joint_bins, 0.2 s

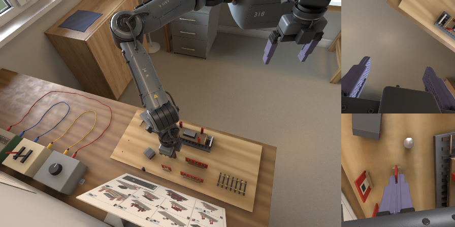R joints 87 60 -116 89 -61 -1 52, 462 -426 849, 0 0 -100, -93 38 0, 2. L joints 141 4 -104 113 -57 42 -154, 316 -55 1201, 0 0 -100, 0 -100 0, 94. Torso joints 617. Base. Camera 773 -367 1611, -56 -7 -83, 1 100 -9

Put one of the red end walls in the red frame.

137 133 132 137 116 128 128 1 128 128 128 128 128 128 128 255 128 128 128 128
